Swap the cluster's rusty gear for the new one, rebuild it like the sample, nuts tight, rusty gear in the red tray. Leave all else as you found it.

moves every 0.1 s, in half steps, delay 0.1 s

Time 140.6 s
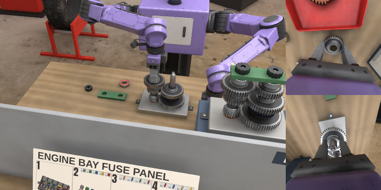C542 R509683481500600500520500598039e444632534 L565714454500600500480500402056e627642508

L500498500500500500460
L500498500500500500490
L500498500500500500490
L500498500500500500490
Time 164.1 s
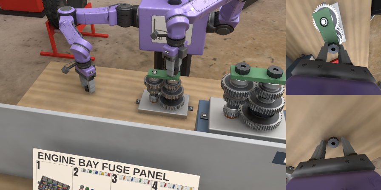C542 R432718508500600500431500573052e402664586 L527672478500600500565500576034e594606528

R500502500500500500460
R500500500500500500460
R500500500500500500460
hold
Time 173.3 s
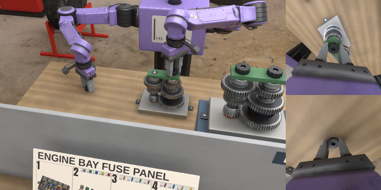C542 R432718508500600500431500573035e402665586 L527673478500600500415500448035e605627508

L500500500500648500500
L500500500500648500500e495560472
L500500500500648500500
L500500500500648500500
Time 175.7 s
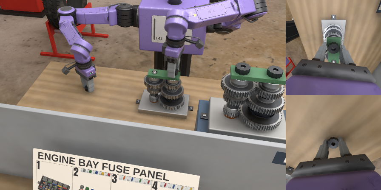C542 R432718508500600500431500573035e402664586 L527673478500600500482500402044e602617515

L502498500500352500500
L502500500500352500500e470456546
L502500500500352500500
L500500500500352498500e462460548
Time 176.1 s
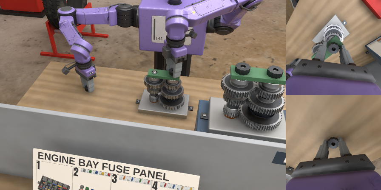C542 R432718508500600500431500573035e402665586 L527673478500600500551500414044e599612521

L500498500500352498500
L500498500500352500500
L500498500498352500500e455470550
L502498500498352500500
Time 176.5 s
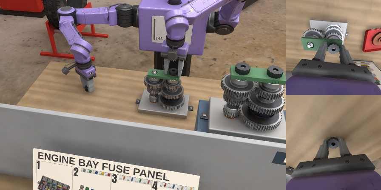C542 R432718508500600500431500573035e402665586 L527673478500600500598500479044e592605529

L502500500500352500500
L501500498500352500500
L500500498500358500500
L500498498500396500500e462492532
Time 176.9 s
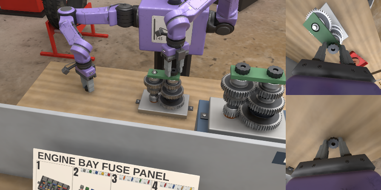C542 R432718508500600500431500573035e402665586 L527673478500600500582500558044e584601537

hold
hold
L502500500500494500460
L500500500500498500460
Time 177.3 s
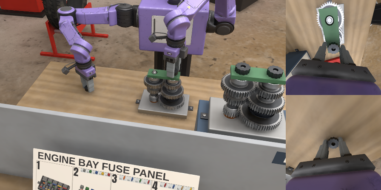C542 R432718508500600500431500573035e402664586 L527673478500600500548500588044e579600541

L500500500498500500465
hold
hold
hold
L500500500500546500500
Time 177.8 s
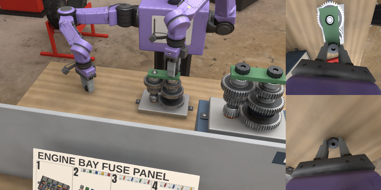C542 R432718508500600500431500573035e402664586 L527673478500600500548500588035e579600541

L500500500500592500500
L500500500500628500500e549512457
L500500500500642500500
L500500500500646500500
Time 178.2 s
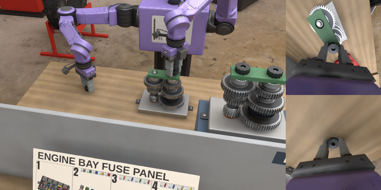C542 R432718508500600500431500573035e402665586 L527673478500600500583500556035e583601538

L500500500500648500500e553526446
L500500500500648500500
L500500500502648501500
L500500500502648500500e545540446
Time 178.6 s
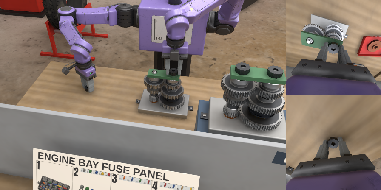C542 R432718508500600500431500573035e402665586 L527673478500600500597499478035e592605530

L500500500502648500500
L500500500502648500500
L500500500502648501500e533548451
L500500500502648501500
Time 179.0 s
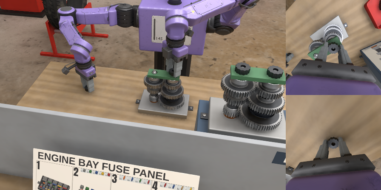C542 R432718508500600500431500573035e402665586 L527673478501600500541500409035e599613520

L500500500500648502500e528552452
L500500500500648502500
L500500500502648501500e518556456
L500500500502648500500
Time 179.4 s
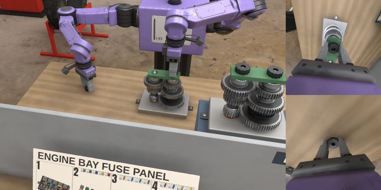C542 R432718508500600500431500573035e402665586 L527673478500600500470500405035e603619514

L500500500502648500500
L500500500502648500500e508558463
L500500500502648500500
L500500500502648500500
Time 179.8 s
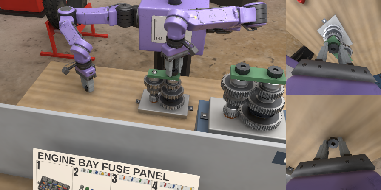C542 R432718508500600500431500573035e402665586 L527673478500600500410500457035e605627508

L500500500502648500500e497560470
L500500500500648500500
L500500500500648500500
L500500500500648500500e490560476
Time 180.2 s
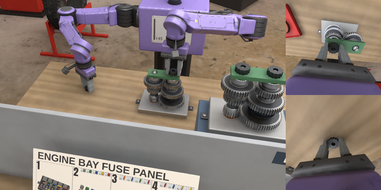C542 R432718508500600500431500573035e402665586 L527673478500600500407501537035e605636503

L500500500500640500510
L500500500500602500509
L500502500502558500500
hold
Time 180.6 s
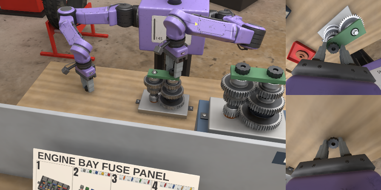C542 R432718508500600500431500573035e402664586 L527673478500600500453501588044e604645500

L498500500500500500500
L498500500500456500500
L500500502500410500500e507468511
L500500500500376500500
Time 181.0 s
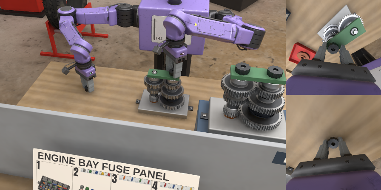C542 R432718508500600500431500573035e402664586 L527673478500600500448500585044e603645500

L500500500500360500500
L500498500500354500500e508444525
L502498500498352500500
L502498500498352500500
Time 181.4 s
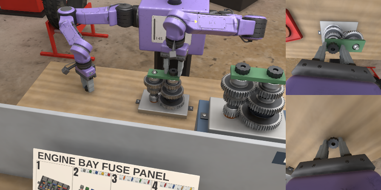C542 R432718508500600500431500573035e402665586 L527673478501600500403500525044e605637503

L502498500498352500500e501444529
L500498500500352500500
L500500500500352500500
L500500500500352500500e490448535
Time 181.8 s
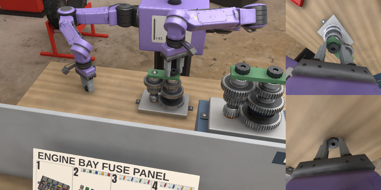C542 R432718508500600500431500573035e402664586 L527673478500600500416500446044e605628508

L500498500500352500500
L502498500500352500500e485452539
L502498500500352500500
L500500500500352500500e477452543
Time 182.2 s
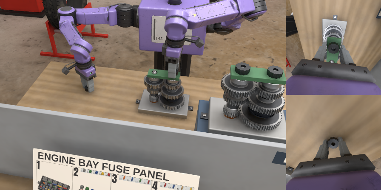C542 R432718508500600500431500573035e402665586 L527673478500600500482500402044e603619514

L500500500500352500500
L500500500500352500500e470454544
L500498500500352500500
L502498500500352498500e464460548
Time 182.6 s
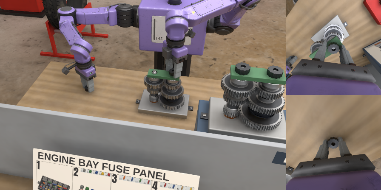C542 R432718508500600500431500573035e402665586 L527673478500600500560500420044e599612521

L501498498500352498500
L501498498498352500500
L500498498498352500500e453470553
L500500500498352500500
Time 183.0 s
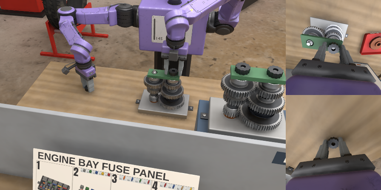C542 R432718508500600500431500573035e402665586 L527673478500600500599500490044e592605529

L500500500500352500500
L500500500500352500500e446482548
L500498500500358500500
L502498500500396500500
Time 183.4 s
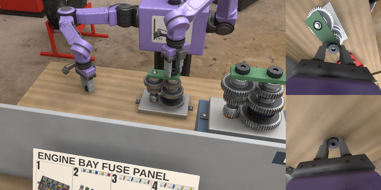C542 R432718508500600500431500573035e402665586 L527673478500600500575500566044e584601537

hold
hold
L500500500500494500460
L500500500500498500460
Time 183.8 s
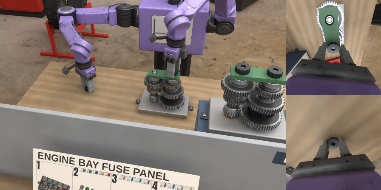C542 R432718508500600500431500573035e402664586 L527673478500600500548500588041e579600541

L500500500500500500466
hold
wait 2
L500500500500546500500
L500500500500592500500
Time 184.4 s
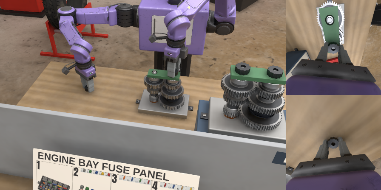C542 R432718508500600500431500573035e402664586 L527673478500600500548500588034e579600541

L500500500500628500500e551512457
L500500500500642500500
L500500500500646500500
L500500500500648502500e555526446
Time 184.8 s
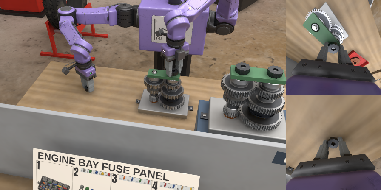C542 R432718508500600500431500573035e402665586 L527673478501600500592500538034e585602536

L500500500500648502500
L500500500500648500500
L500500500502648500500e545540446
L500500500502648500500
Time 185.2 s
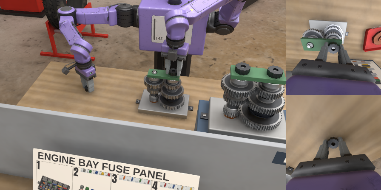C542 R432718508500600500431500573035e402665586 L527673478500600500591499458034e593606528

L500500500502648500500
L500500500502648501500e533548451
L500500500502648501500
L500500500502648501500e528554452
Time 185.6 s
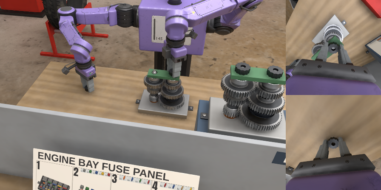C542 R432718508500600500431500573035e402665586 L527673478501600500531500405034e600612520

L500500500500648500500
L500500500502648500500
L500500500502648500500e515556459
L500500500502648500500
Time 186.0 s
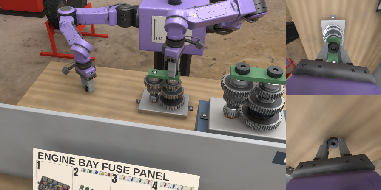C542 R432718508500600500431500573035e402665586 L527673478501600499451500413034e603620513

L500500500502648500500
L500500500502648500500e506560466
L500500500502648500500
L500500500502648500500
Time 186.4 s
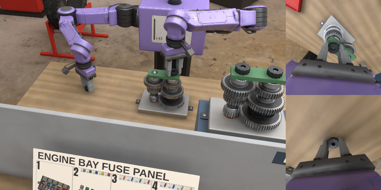C542 R432718508500600500431500573035e402665586 L527673478500600499403500476034e605629507

L500500500502648500500e495560472
L500500500502648500500
L500500500502648500500
L500500500500640500510e487558479
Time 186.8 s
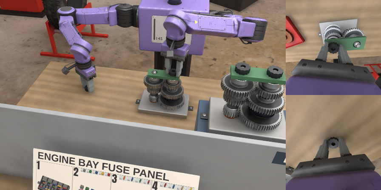C542 R432718508500600500431500573035e402665586 L527673478500600500417500555034e605639502

L500500500500602500500
L500500500500558500500
hold
L498502500502500500500
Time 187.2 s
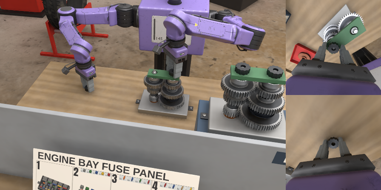C542 R432718508500600500431500573035e402665586 L527673478500600500456501590044e603646500

L498500500500456500500
L500500500500412500500
L500500502500376500500e512452518
L500500500500360500500
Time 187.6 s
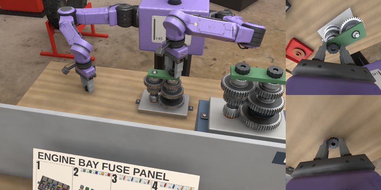C542 R432718508500600500431500573035e402665586 L527674478501600500435500576044e604644500

L500500500500354500500
L502498500498352500500e509444527
L502498500498352500500
L502498500500352500500
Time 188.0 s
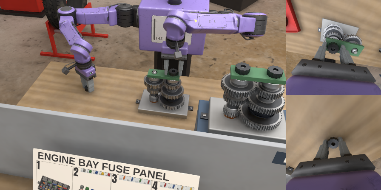C542 R432718508500600500431500573035e402665586 L527674478501600500400501505044e605635504

L500498500500352500500e495446532
L500498500500352500500
L500500500500352500500
L500500500500352500500e488448536
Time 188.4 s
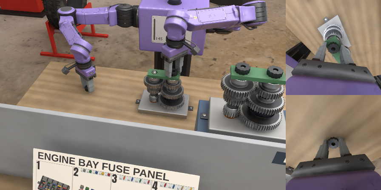C542 R432718508500600500431500573035e402665586 L527674478500600500436500423044e604624510

L501500498498352500500
L500500500500352500500
L500498500500352500500e477450543
L500498500500352500500
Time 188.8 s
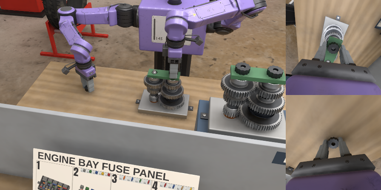C542 R432718508500600500431500573035e402665586 L527674478500600500502500400044e602617515

L502498500500352500500e470456544
L502500500500352500500
L502498500500352500500e462460548
L500498498500350498500
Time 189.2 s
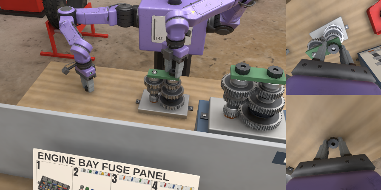C542 R432718508500600500431500573035e402665586 L527674478500600500575500434044e598610523

L500498498500350498500e455466550
L500500500500352500500
L500500500498352500500
L502500500498352500500e451478551
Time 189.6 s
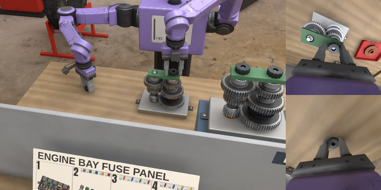C542 R432718508500600500431500573035e402664586 L527674478500600500599500510044e590604531

L502498500500352500500
L500498500500360500500
L500498500500398500500
L500498498500442500500
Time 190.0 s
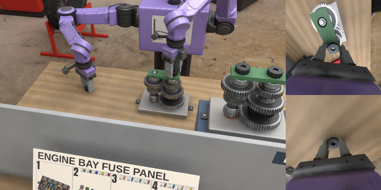C542 R432718508500600500431500573035e402665586 L527674478500600500562500579044e582601539

hold
L502500500500492500460
L500500500500498500460
L500500502500500500461
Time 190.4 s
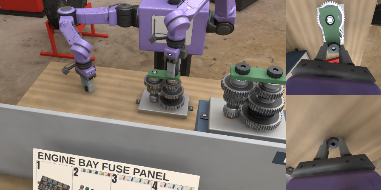C542 R432718508500600500431500573035e402665586 L527673478500600500548500588035e579600541

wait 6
L499500502
hold
hold
L499500502500546500500
L499502502500592500500e538506468
L499502502500628500500
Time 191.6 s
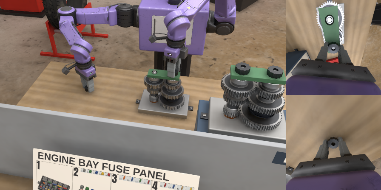C542 R432718508500600500431500573035e402665586 L527673478500600500551500586035e579600541

L499502502500642500500
L499502502500648502500
L499502502502650501500e557528445
L499502502502650501500
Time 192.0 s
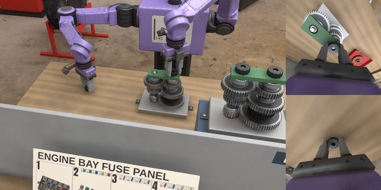C542 R432718508500600500431500573035e402664586 L527673478501600499595500530035e587602534

L499502502502650500500
L499502502502648500500e546540444
L499502502502650500500
L499500502502650500500
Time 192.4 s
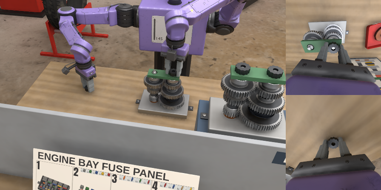C542 R432718508500600500431500573035e402665586 L527674478501600499587499450035e595607526

L499500502502650501500e535548448
L499500502502650501500
L500500502502650501500
L500500502502648501500e524556455
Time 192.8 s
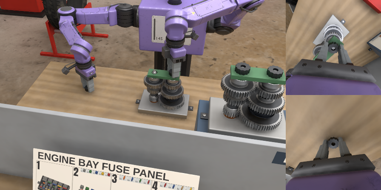C542 R432718508500600500431500573035e402664586 L527674478501600500512500401035e602616516

L500500502502648501500
L500500502502648500500
L500500500502650500500e511558460
L500500500500648500500
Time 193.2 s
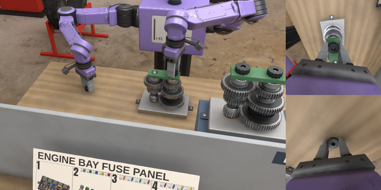C542 R432718508500600500431500573035e402665586 L527674478500600500444500417035e604622511

L500500500502648500500e506562464
L500500500500648500500
L500500500502646500500
L498500500500634500500e496554474
